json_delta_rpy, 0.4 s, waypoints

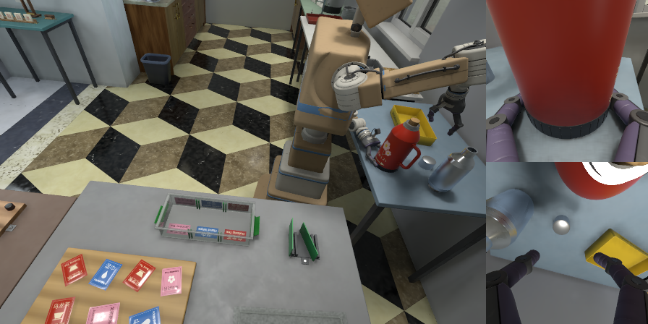R 457 -46 1009, 28 17 -94, -52 85 0, 74, tips 0 -46 145, 0 45 146. L 337 -71 791, 56 -80 -19, -82 -57 0, 99, tips 0 59 146, 0 -57 147. Base. Camera -146 -1025 1552, -13 69 -71, 97 25 6

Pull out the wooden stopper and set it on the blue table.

{"right": {"position": {"x": -84.2, "y": -23.3, "z": 62.0}, "rotation": {"roll": -0.4, "pitch": 0.3, "yaw": 0.9}, "thumb": {"thumb_x": 0.0, "thumb_y": -0.2, "thumb_z": 0.0}, "index": {"index_x": 0.0, "index_y": -0.4, "index_z": 0.0}}, "left": {"position": {"x": 0.0, "y": -0.1, "z": 0.7}, "grip": 0.67, "thumb": {"thumb_x": 0.0, "thumb_y": -41.4, "thumb_z": -4.4}, "index": {"index_x": 0.0, "index_y": 61.0, "index_z": -14.0}}, "base": {"forward": 0.2, "left": 0.0, "turn_left": 0.0}}
